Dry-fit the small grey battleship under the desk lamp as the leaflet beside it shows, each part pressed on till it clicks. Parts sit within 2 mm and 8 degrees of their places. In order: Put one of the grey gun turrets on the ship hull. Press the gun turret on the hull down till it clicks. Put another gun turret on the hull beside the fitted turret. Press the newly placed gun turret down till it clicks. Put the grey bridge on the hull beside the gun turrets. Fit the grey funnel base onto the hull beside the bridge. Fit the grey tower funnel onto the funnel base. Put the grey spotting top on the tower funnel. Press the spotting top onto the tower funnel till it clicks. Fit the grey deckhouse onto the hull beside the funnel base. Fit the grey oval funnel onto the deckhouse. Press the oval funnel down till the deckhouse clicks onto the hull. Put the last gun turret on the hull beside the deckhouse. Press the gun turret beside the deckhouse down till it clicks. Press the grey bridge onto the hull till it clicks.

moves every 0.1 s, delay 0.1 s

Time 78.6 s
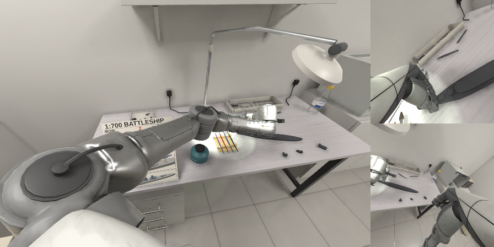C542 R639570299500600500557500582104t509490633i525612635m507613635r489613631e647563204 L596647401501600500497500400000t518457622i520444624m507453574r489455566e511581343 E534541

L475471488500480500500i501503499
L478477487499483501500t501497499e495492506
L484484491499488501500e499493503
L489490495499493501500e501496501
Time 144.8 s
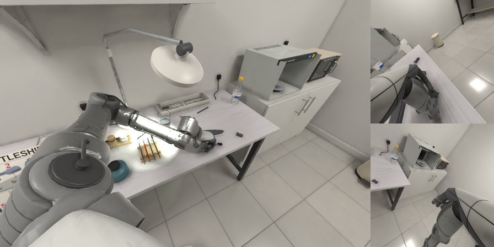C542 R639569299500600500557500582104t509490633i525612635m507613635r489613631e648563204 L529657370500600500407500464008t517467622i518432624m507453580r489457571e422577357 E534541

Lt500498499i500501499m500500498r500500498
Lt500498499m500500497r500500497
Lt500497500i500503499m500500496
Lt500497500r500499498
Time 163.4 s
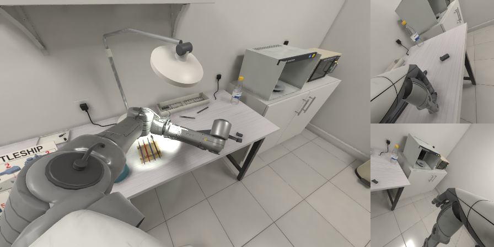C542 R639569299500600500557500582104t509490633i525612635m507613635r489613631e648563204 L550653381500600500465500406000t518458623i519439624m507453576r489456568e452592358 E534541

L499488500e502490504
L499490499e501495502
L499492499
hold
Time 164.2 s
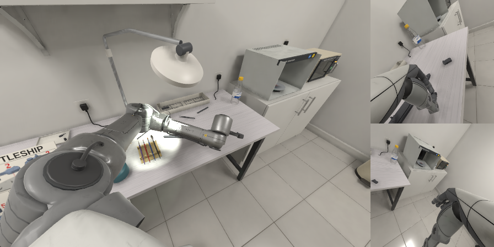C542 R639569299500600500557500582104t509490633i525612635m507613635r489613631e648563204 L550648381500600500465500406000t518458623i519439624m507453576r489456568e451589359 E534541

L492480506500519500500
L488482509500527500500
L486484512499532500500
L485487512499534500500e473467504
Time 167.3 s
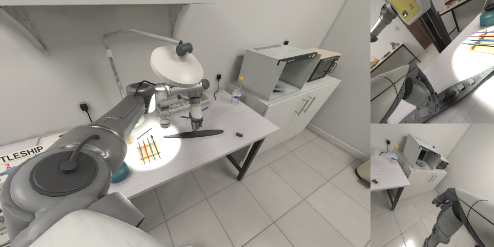C542 R639569299500600500557500582104t509490633i525612635m507613635r489613631e648563203 L512644401500600500483500598000t518458623i519439624m507453576r489456568e457570365 E534541

L494504498
L492507498
L492508498
L495507498
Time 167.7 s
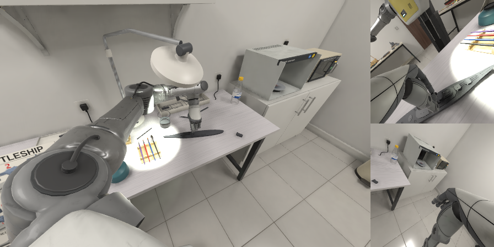C542 R639569299500600500557500582104t509490633i525612635m507613635r489613631e648563203 L510647401500600500483500598000t518458623i519439624m507453576r489456568e455572364 E534541

L498506498
L500504499
L500503499
L499503499
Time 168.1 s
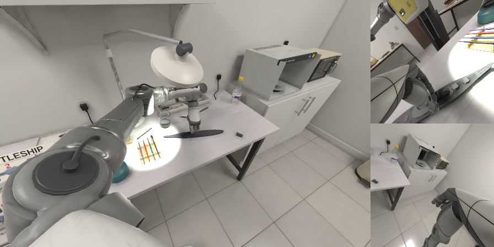C542 R639569299500600500557500582104t509490633i525612635m507613635r489613631e648563203 L509649401500600500482500598000t518458623i519439624m507453576r489456568e456573364 E534541

L499503498e507500500
L499502498
L499501499
hold
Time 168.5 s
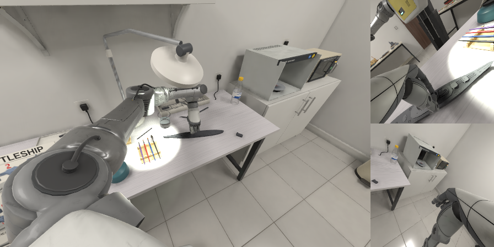C542 R639569299500600500557500582104t509490633i525612635m507613635r489613631e648563203 L509651401500600500483500598000t518458623i519439624m507453576r489456568e456573364 E534541

L500501499
hold
hold
L499499499
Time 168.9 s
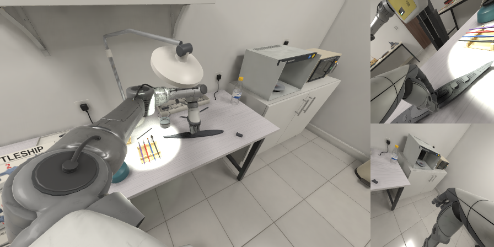C542 R639569299500600500557500582104t509490633i525612635m507613635r489613631e648563203 L509651401500600500483500598000t518458623i519439624m507453576r489456568e457573364 E534541

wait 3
Lt500497499i500502500
Lt500499500i500501500
Lt500501500i500500499
Li500499500
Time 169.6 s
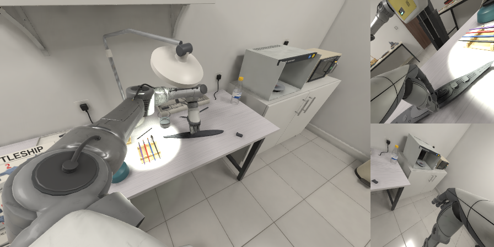C542 R639569299500600500557500582104t509490633i525612635m507613635r489613631e648563203 L509651401500600500483500598000t518459623i519439624m507453576r489456568e456573364 E534541

Lt500501500i500499500
Lt500501500i500499500
Lt500503500i500497500
Lt499507500i499494500m500500501r500500501
Lt499506499m500500502r500500502
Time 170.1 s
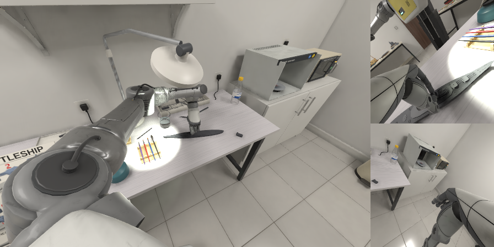C542 R639569299500600500557500582104t509490633i525612635m507613635r489613631e648563203 L509651401500600500483500598000t518461623i519437624m507453576r489456568e456573364 E534541

Li499498500r500500503
Lm500500502
L500498499m500500502
L500496499
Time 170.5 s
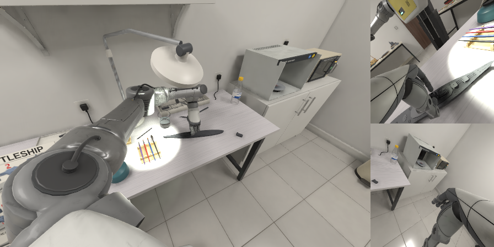C542 R639569299500600500557500582104t509490633i525612635m507613635r489613631e648563203 L509651401500600500483500598007t517466622i518432624m507453578r489456571e456573364 E534541

L499493499
L499491499
L499491499
L499492499t500499500i500501500
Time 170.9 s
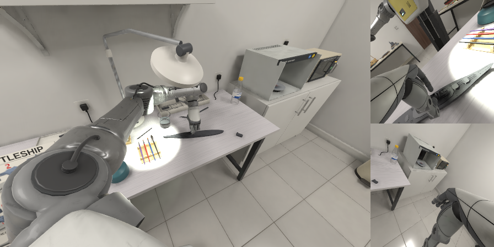C542 R639569299500600500557500582104t509490633i525612635m507613635r489613631e648563203 L509648401500600500483500598007t517466622i518432624m507454579r489456571e455572364 E534541

L496492499500496500500t501496500i501505500
L493491500500491500500
L488488497500484500500t501495500i501505500
L485485492500478500500t500498500i500502499
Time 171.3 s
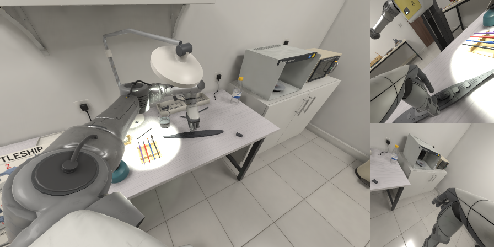C542 R639569299500600500557500582104t509490633i525612635m507613635r489613631e647563203 L507645401500600500473500596002t517463622i519436624m507453579r489456571e451570365 E534541

L484482487500474499500i500501500e453485496
L485481485500473499500i500501500e451481492
L486484488499475499500t500498499i500502499m500500499r500500499
L487487493499480499500t500500501i500501500m500499501r500500501
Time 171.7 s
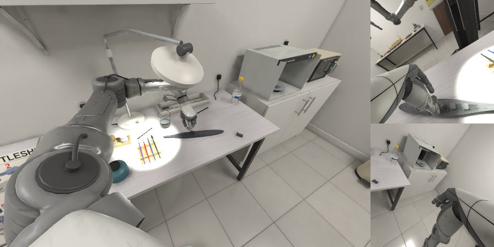C542 R639569299500600500557500582104t509490633i525612635m507613635r489613631e648563203 L501637396499600501440499580000t518461622i519438624m507453579r489456571e431563363 E534541

L490491498500486499500t500498500i500502499m500499500r500500499
L492494500500491500500t500499500m500500499r500500498
L495496500500495500500i499500500m500500501r500500501
Li500499501
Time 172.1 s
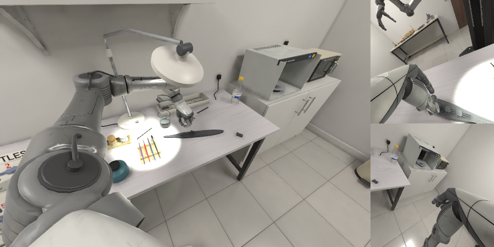C542 R639569299500600500557500582104t509490633i525612635m507613635r489613631e648563204 L497634396499600500425499567000t518460622i519439623m507453579r489456569e420559359 E534541

Lr500500502
L500499500
hold
L500499499
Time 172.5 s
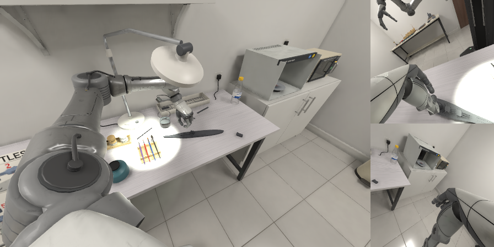C542 R639569299500600500557500582104t509490633i525612635m507613635r489613631e648563204 L497634396500600500425500566000t518460622i519438624m507453580r489456572e420558359 E534541

B496503502
B489508506
B479515512
B470522517
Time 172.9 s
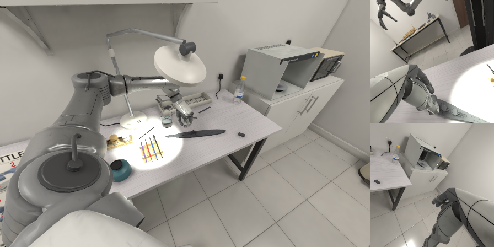C542 R638570299499600500557500582104t509490633i525612635m507613635r489613631e647563203 L497634396499600500425499566000t518460622i519438624m507453580r489456572e420558359 E534541

B462528521
B456532524
B451534527
B448536529
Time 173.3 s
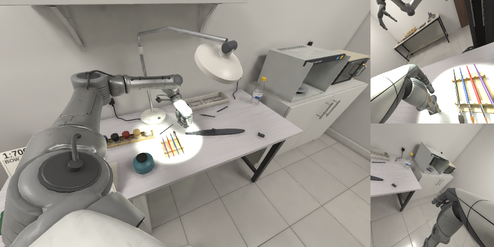C542 R639569298500600500557500582104t509490633i525612635m507613635r489613631e651563202 L497634396500600500425500566000t518460622i519438624m507453580r489456572e424558360 E534541

B447538531
B448537530
B450535528
B454533526
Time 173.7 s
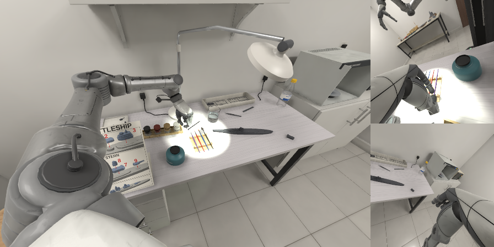C542 R639569299500600500557500582104t509490633i525612635m507613635r489613631e651563203 L498634396500600500425500566000t518460622i519438624m507453580r489456572e425558361 E534541

B460529523
B467523518
B476517514
B486511509
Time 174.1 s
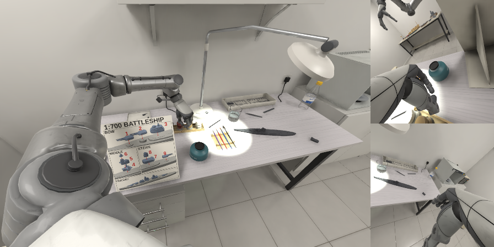C542 R640569299500600500557500582104t509490633i525612635m507613635r489613631e651563203 L498634396500600500425500566000t518460622i519438624m507453580r489456572e423558360 E534541

hold
hold
hold
hold
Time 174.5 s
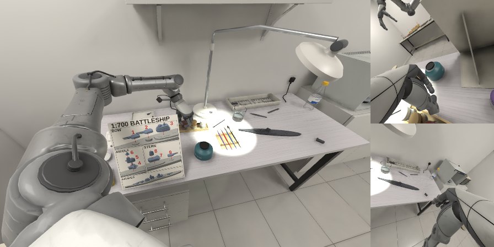C542 R639569299500600500557500582104t509490633i525612635m507613635r489613631e648563203 L498634396500600500425500566000t518460622i519438624m507453580r489456572e420559359 E534541

hold
hold
hold
hold
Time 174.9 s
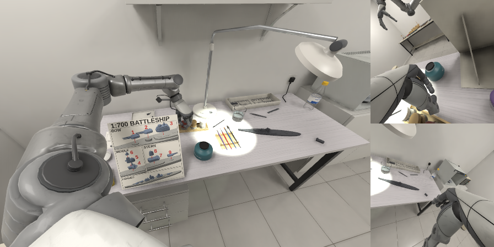C542 R639569299500600500557500582104t509490633i525612635m507613635r489613631e648563204 L498634396500600500425500566000t518460622i519438624m507453580r489456572e420558359 E534541

hold
hold
L490499499500494500500
L479499501500487500500
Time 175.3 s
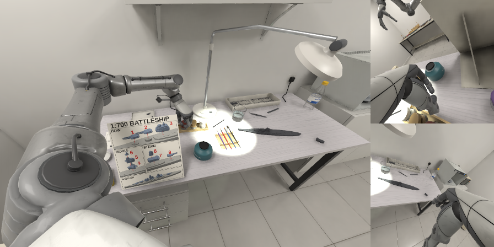C542 R639569299500600500557500582104t509490633i525612635m507613635r489613631e648563203 L497634396500600500424500565000t518460622i519438624m507453580r489456572e420558359 E534541

L468498507500480500500
L462496514500474500500
L460495522500469499500
L461495530501467499500e478485486
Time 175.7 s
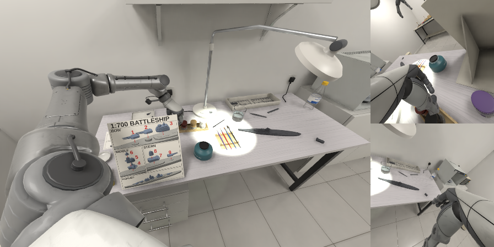C542 R639569299500600500557500582104t509490633i525612635m507613635r489613631e648563203 L483633401499600500407499537000t518460622i519438624m507453580r489456572e408554354 E534541

L463496536501466500500
L466496540500465500500
L467497541500465500500
L468497541501466500500
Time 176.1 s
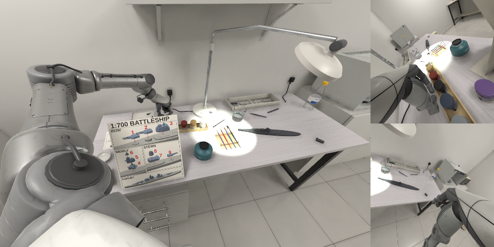C542 R639569299500600500557500582104t509490633i525612635m507613635r489613631e648563204 L468632417500600499401500486000t518460622i519438624m507453580r489456572e400549348 E534541

L468498539501466500500
L467499536501465501500e502493501
L465500531501465501500
L463501526502466501500
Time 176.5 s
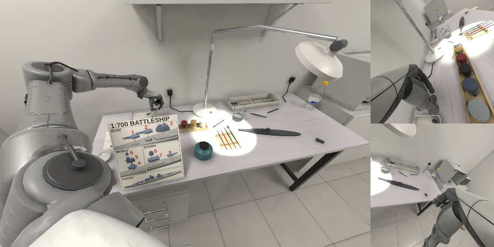C542 R639569299500600500557500582104t509490633i525612635m507613635r489613631e648563204 L453632434500600498421499438000t518460622i519438624m507453580r489456572e399547347 E534541

L459504518502466501500
L456508510501466501500
L454512501501467500500
L454516494501469500500
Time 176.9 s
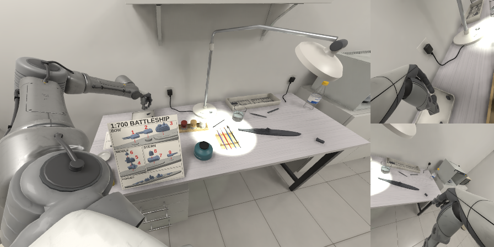C542 R639569299500600500557500582104t509490633i525612635m507613635r489613631e648563204 L435634441500600499462499408000t518460622i519438624m507453580r489456572e396544345 E534541

L462520490501476501500
L473520490501484501500
L485518493501491500500
L494513496501496500500
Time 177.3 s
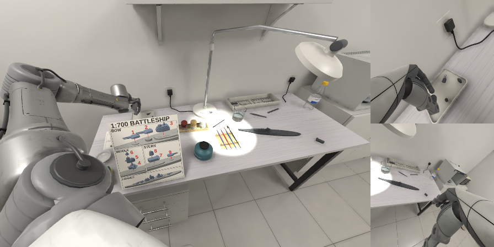C542 R639569299500600500557500582104t509490633i525612635m507613635r489613631e648563204 L420643438500600499492499400000t518460622i519438624m507453580r489456572e391547341 E534541

L498507497
hold
hold
hold
hold
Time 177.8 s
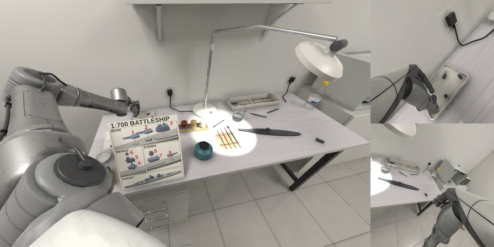C542 R639569299500600500557500582104t509490633i525612635m507613635r489613631e648563204 L419646438500600500494500400000t518460622i519438624m507453580r489456572e391549341 E534541

hold
L501498499
L501497499
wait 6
L504502499
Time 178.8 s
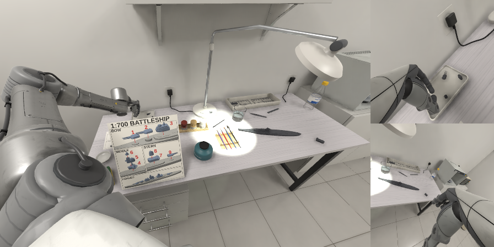C542 R639569299500600500557500582104t509490633i525612635m507613635r489613631e648563204 L419646438500600500494500400000t518460622i519438624m507453580r489456572e391549341 E534541

L507506498
L510510498
L511513498
L508513498
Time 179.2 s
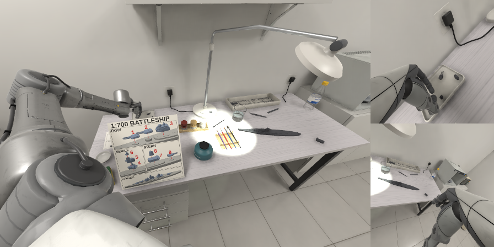C542 R639569299500600500557500582104t509490633i525612635m507613635r489613631e648563204 L422649438500600500494500400000t518460622i519438624m507453580r489456572e392551342 E534541

L503511499
L501507499
L500504499
hold
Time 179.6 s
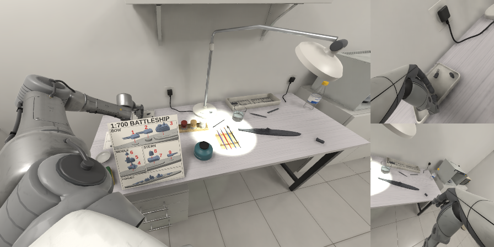C542 R639569299500600500557500582104t509490633i525612635m507613635r489613631e648563204 L424654437500600500494500400000t518460622i519438624m507453580r489456572e393555343 E534541

hold
Lt500499500i500502499
Lt500496501i500506500
hold
Lt501495500i501505500
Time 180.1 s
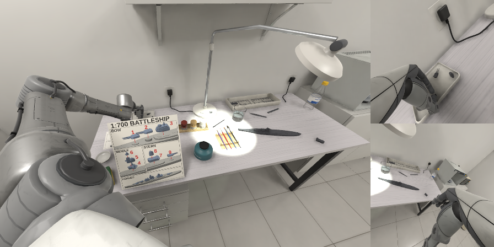C542 R639569299500600500557500582104t509490633i525612635m507613635r489613631e648563204 L424654438500600500494500400000t518459622i519440624m507453580r489456572e393556343 E534541

Lt500497499i500503499m500500499r500500499
L500497499t500497498m500500498r500500498
L500497500t500496498i500503498m500500497r500500497
L499497502m500500497r500500497
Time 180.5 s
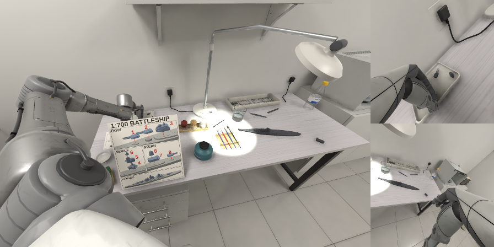C542 R639569299500600500557500582104t509490633i525612635m507613635r489613631e648563204 L424654438500600500494500400000t518456623i519443625m507453579r489456571e393556343 E534541

L498498504
L498498506
L499498506m500500499
L498498506
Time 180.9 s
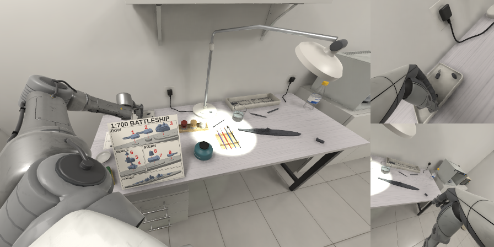C542 R639569299500600500557500582104t509490633i525612635m507613635r489613631e648563204 L423654440500600500494500400000t519456622i519443624m507453577r489456568e394556344 E534541

L497498505
L499500502
L500501500
hold
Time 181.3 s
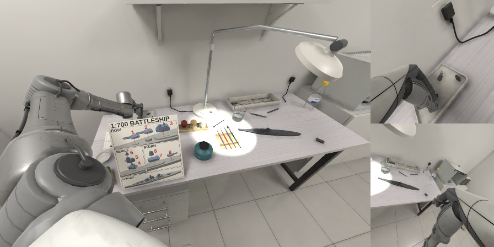C542 R639569299500600500557500582104t509490633i525612635m507613635r489613631e648563204 L422654442500600500494500400000t519456622i519443624m507453576r489456568e395557345 E534541

L500499499t500498499i500502499m500500501
Lt500499500i500501500m500500502r500500502
Lt500502500i500498500r500500503
Lt499505500i499495500m500500502
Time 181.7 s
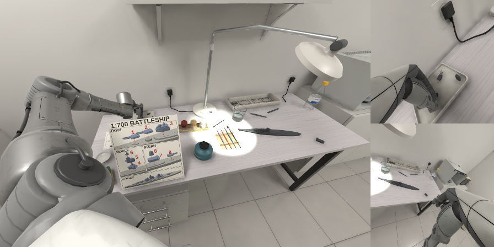C542 R639569299500600500557500582104t509490633i525612635m507613635r489613631e648563204 L422655442500600500494500400000t519456622i519443624m507453577r489456568e396557345 E534541

Lt499506500i499494500m499500502
Li499495500r500500501
Lm500500501
Lm500500501
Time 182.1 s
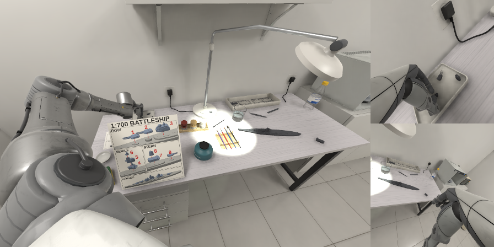C542 R639569299500600500557500582104t509490633i525612635m507613635r489613631e648563204 L422655442500600500494500400001t518462623i519436624m507453579r489456571e396557345 E534541

L500498499
L500495499
L500492499
L501491498
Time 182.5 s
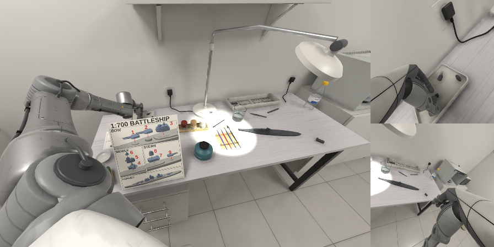C542 R639569299500600500557500582104t509490633i525612635m507613635r489613631e648563204 L422654442500600500494500400002t518462623i519436624m507453580r489456571e396557345 E534541

L500490498t500501500i500499500
L495490499t500503500i500498500
Re500501501 L491491499e502492501
L489492499
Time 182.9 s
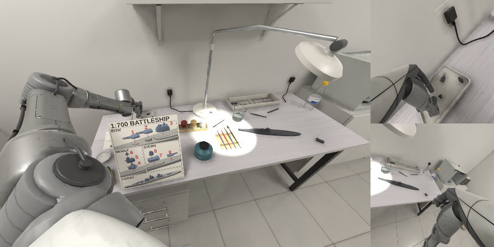C542 R639569299500600500557500582104t509490633i525612635m507613635r489613631e648563204 L420650442500600500494500400004t517464622i519434624m507453580r489456571e395553344 E534541

L489492499500501500500
L492493499
L494494499
hold
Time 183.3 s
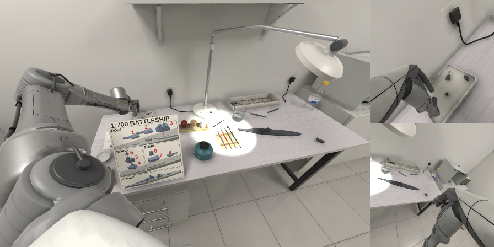C542 R639569299500600500557500582104t509490633i525612635m507613635r489613631e648563204 L417648443500600500493500400005t517465622i519434624m507453580r489456571e394551344 E534541

hold
hold
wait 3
L501500499499500497500
L502501499499501494500
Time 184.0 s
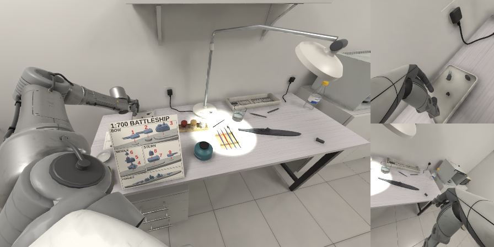C542 R639569299500600500557500582104t509490633i525612635m507613635r489613631e648563204 L416647443500600500493500400005t517465622i519434624m507453580r489456571e394551344 E534541

L503501499499501491500
L502502498499501489500
L502502499499501488500
L503502499498501488500
